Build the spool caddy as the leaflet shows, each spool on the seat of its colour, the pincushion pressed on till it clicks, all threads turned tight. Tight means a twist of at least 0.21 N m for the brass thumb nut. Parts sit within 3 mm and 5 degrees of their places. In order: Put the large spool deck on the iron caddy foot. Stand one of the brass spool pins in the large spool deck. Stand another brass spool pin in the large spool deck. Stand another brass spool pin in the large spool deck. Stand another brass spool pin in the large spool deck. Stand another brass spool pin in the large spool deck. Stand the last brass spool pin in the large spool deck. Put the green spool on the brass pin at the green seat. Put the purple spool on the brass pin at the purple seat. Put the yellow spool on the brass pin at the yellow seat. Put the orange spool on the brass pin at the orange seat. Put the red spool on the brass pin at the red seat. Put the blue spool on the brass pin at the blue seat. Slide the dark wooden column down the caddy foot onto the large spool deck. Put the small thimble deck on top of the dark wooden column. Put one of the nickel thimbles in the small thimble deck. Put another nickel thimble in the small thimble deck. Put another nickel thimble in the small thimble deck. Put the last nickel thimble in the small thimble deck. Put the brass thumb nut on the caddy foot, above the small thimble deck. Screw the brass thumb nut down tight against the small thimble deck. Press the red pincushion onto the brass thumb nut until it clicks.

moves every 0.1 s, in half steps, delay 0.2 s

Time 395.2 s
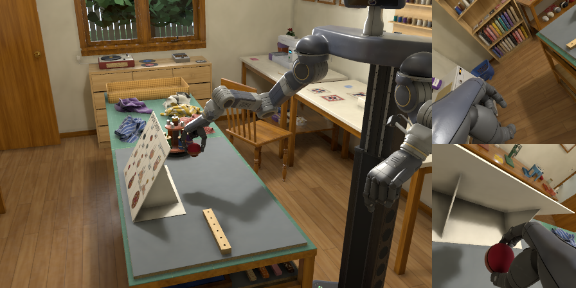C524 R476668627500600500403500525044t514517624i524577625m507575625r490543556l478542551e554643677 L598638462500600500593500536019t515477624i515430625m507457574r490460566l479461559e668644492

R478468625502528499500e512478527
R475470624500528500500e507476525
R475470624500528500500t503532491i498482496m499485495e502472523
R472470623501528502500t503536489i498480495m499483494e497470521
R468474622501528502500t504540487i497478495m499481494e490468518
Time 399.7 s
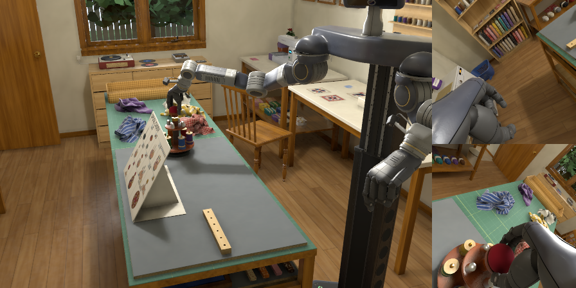C524 R450661710500600499441500581047t514515624i524578626m506576625r490543556l478542551e544624684 L598638462500600500593500536019t515477624i515430625m507457574r490460566l479461559e668644492

R503494497t500497500i500503500m500503500
R504490498t500492500i500507500m500507500r500499502l500499501
R502476499t501488500i500513500m500515500r500500504l501498505
R503462501t501492500i500509500m500513500r500499504l500499504
R504456500i500503500m500506500r500498506l501498504
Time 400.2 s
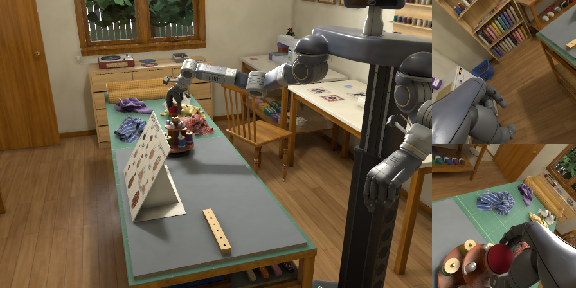C524 R450658709500600499441500580063t514508624i524586626m506584625r490542558l478540552e544623685 L598638462500600500593500536019t515477624i515430625m507457574r490460566l479461560e668644492

R506456499m500499500r500498505l500499504e497478508
R517464490r500499504l501499504e508486512
R528472480t500501500l500501503
R539478475r500500502l501500502
R546480470l500500501
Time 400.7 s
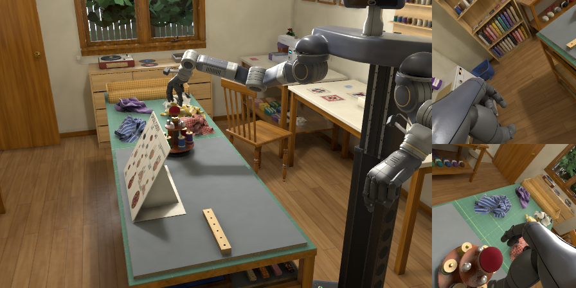C524 R453648707499600499441500580071t515504624i524589626m506590625r490541565l479539559e545620687 L598638462500600500593500536019t515477624i515430625m507457574r490460566l479461559e668644492

R558478458
R573478447e537520514
R588476438e544522515
R596478432e542524510
R586484439e532522503
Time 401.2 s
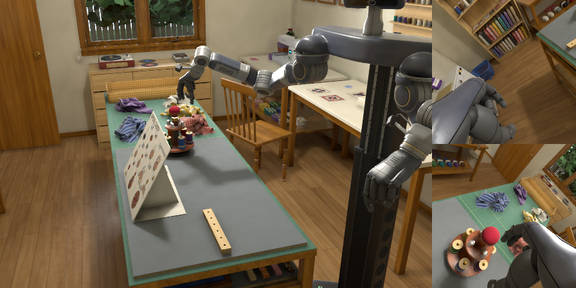C524 R470643694499600500441499580070t515504624i524589626m506590625r490540566l478539560e556626691 L598638462500600500593500536019t515477624i515430625m507457574r490460566l479461559e668644491

R566490452e522516501
R537496474499500498500
R512500492
hold
hold
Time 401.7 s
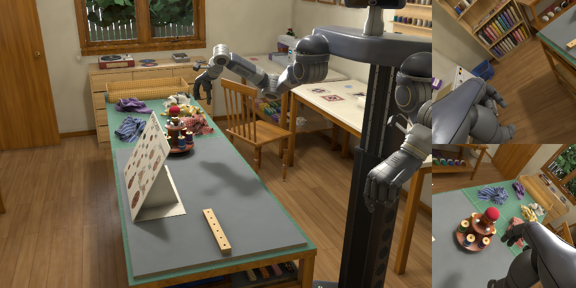C524 R484640684499600500441499581070t515504624i524589626m506590625r490540566l478539560e562630691 L598638462500600500593500536019t515477624i515430625m507457574r490460566l479461559e668644492

hold
hold
hold
R504498500
hold
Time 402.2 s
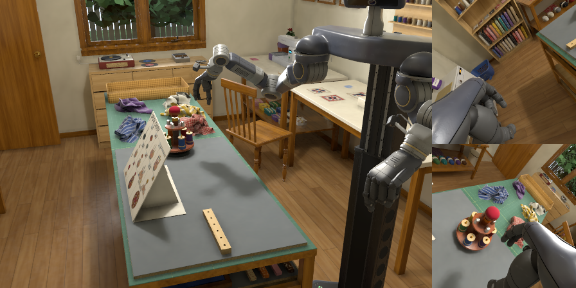C524 R484640684499600500441500581070t515504624i524589626m506590625r490540566l478539560e561630691 L598638462500600500593500536019t515477624i515430625m507457574r490460566l479461559e668644492

hold
hold
hold
hold
hold
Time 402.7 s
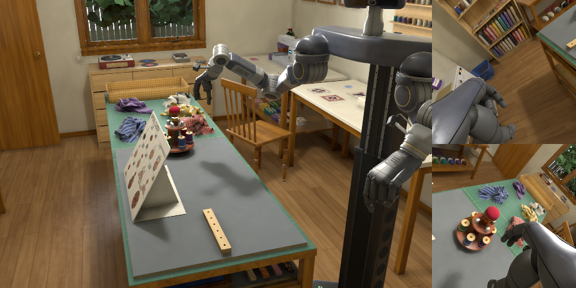C524 R484640684499600500441500581070t515504624i524589626m506590625r490540566l478539560e561630691 L598638462500600500593500536019t515477624i515430625m507457574r490460566l479461559e668644492

done
